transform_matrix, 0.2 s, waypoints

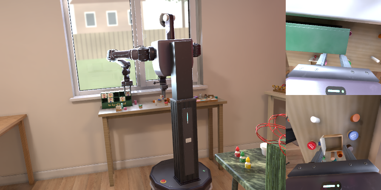R 467 -86 77, 0 0 -100, 99 -17 0, 61. L 542 270 147, 6 -2 -100, -17 -99 1, 40. Base. Camera -1496 730 481, 94 -28 -17, -30 -95 -7
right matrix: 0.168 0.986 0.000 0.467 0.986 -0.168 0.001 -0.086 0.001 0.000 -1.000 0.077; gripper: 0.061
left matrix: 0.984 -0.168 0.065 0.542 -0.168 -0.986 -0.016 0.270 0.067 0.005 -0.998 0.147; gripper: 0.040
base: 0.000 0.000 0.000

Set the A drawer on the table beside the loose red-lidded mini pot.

right matrix: 0.170 0.985 0.000 0.467 0.985 -0.170 0.002 -0.086 0.002 0.000 -1.000 0.051; gripper: 0.053
left matrix: 0.984 -0.168 0.065 0.543 -0.168 -0.986 -0.016 0.269 0.066 0.005 -0.998 0.147
